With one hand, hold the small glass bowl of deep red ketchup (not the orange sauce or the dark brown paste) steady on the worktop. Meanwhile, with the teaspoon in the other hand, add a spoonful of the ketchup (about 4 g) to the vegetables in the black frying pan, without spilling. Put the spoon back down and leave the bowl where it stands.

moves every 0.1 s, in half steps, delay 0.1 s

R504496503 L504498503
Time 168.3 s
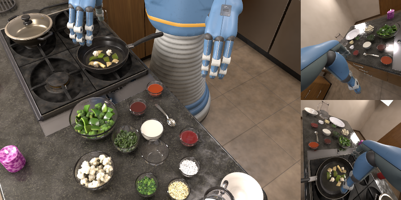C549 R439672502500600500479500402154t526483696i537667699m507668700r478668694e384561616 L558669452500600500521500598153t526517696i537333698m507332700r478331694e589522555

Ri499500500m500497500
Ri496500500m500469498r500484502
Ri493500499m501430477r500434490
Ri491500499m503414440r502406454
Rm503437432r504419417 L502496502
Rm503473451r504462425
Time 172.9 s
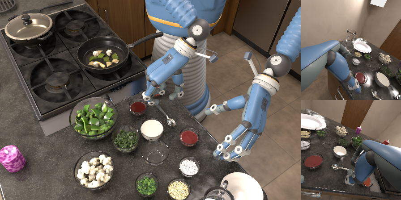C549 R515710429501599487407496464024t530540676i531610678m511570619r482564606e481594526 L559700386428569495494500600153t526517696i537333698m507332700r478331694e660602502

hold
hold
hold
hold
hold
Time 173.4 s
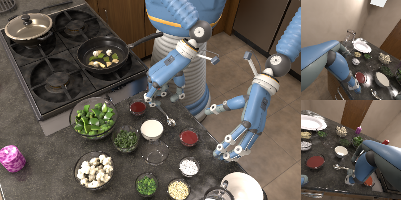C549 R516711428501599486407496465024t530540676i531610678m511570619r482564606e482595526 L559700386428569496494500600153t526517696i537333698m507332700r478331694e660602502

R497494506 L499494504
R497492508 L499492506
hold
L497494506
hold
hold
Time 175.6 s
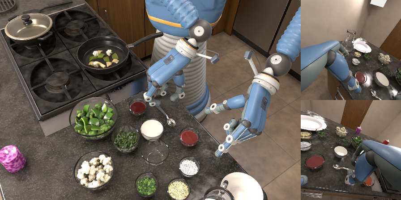C549 R516710428501599486407496465024t530540676i531610678m511570619r482564606e482595526 L559700387428569496494500600110t527518696i527333697m511430620r482435607e661601503

R498526502500500498500 Li500512502
R500536502 Lt500488500i500514500
R500544502 Lt500488500i500512500
R502546502 Lt500486500i500511500
R500542502 Lt500487500i500512500
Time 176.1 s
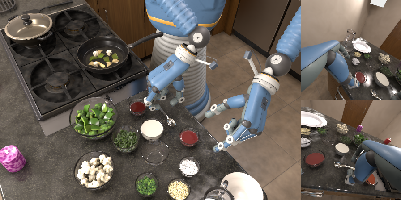C549 R516718428502599487406497465024t530540676i531610678m511570619r482564606e483599525 L559700387428569496494500600080t527498698i527354700m511430620r482435607e661601503

R499534504 Lt500498500i500503500
R499526506 Lt500496500i500505500m500500497r500500498
R499518504 Lt500496500i500503500m500500499r499500500
R497516504 Lm500500501r500500501
R497516504 Lt500498500m500500502r500500501
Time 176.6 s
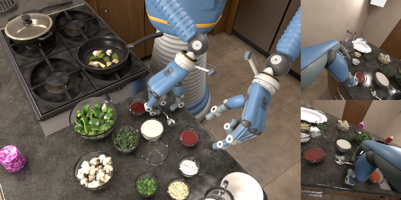C549 R517726428502599486406497465024t530540676i531610678m511570619r482564606e484605524 L559700387428569496494500600065t527488698i527364700m511430618r481435606e661601503

R497512504 Lt500495500i500505500m500500499r500500498
R497508504 Lt500499500i499500500m501500500r500500499
Lm500500501r500500501
Rt500499502 Li500498500m500500501r500500501
L498496502r500500501
Rt499498502
hold
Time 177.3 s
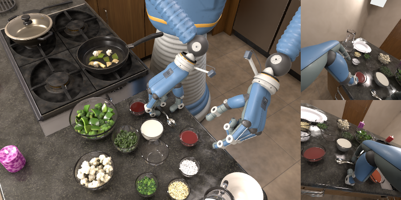C549 R517727428502599486406497465023t530541675i531610678m511570619r482564606e484607524 L559700387428569496494500600061t527485698i527365700m511430620r481435607e660601502

R497506504
R497500504t500498503i500501501
R497496504t500504502i500497501
Rt500506501i500495500
hold
R497498504t500504500i501494500
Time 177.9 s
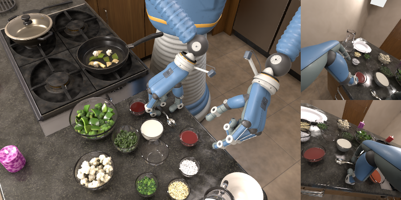C549 R517727428502599486406497465017t529545676i531606678m511570619r482564606e484606524 L559700387428569496494500600061t527485698i527366700m511430620r481435607e660601502

Rt500503500i501495500
Ri501495500
Rt500497500i500495500
Ri500495500
Ri500495500
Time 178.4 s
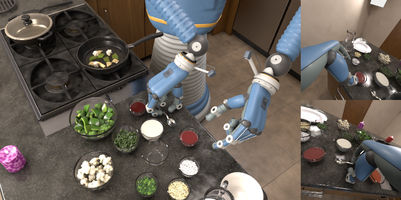C549 R517727428502599486406497465013t529546676i532599679m511570619r482564606e484606524 L559700387428569496494500600061t527485698i527366700m511430620r481435607e660601503

Ri501495500
Ri501495500
Ri501495500
Ri500495500
Ri500495500
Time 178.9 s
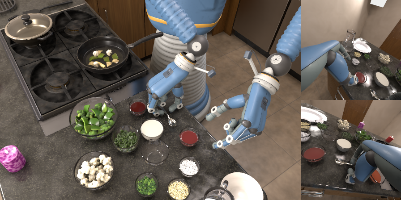C549 R517727428502599486406497465011t529544676i533592679m511570619r482564606e484606524 L559700387428569496494500600061t527485698i527366700m511430620r481435607e660601503

Ri500495500
Ri501494500
Rt500506500i500498499
Rt501510499i501497498m500500496r500501497
Rt501512498i501495497m500499495r500500495
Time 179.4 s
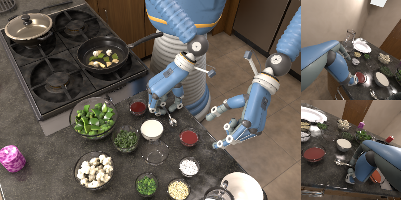C549 R517727428502599486407497465006t529547676i533586679m511570619r482564606e484606524 L559700387428569496494500600061t527485698i527366700m511430620r481435607e661601503

Rm500499495
Rm500500495r500500495
Rt500504499i500496499m500500495r500500495
Rm500500495
R500496498t500505499i501495498m500500495r500501496
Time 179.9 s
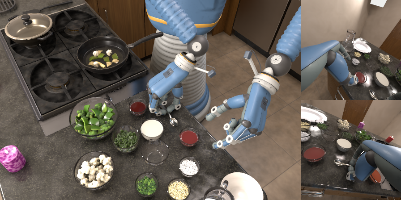C549 R517727428502599486406497465000t530554675i534583678m511570611r482565598e485606524 L559700387428569496494500600061t527485698i527366700m511430620r481435607e660601503

R503496490i501495498m500500495r500501496
R507496481t501506499i501494498m500500495r500501496
R509496475m500501495r499501496
R509496477
R508498485t501504499i501496498r500501499
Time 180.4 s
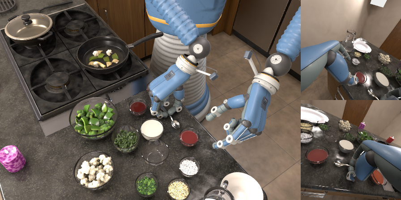C549 R518727424502599487406497465000t529555676i534583678m511570603r481566592e487609524 L559700387428569496494500600061t527485698i527366700m511430620r481435607e660601503

R503496492t500501499i500499499m500499501r501500501
Rt500499500i500501500m500499502r501499502
Rt500498500i500502500 L497496504
Rt500497500i500503500
Rt500496500i499504500
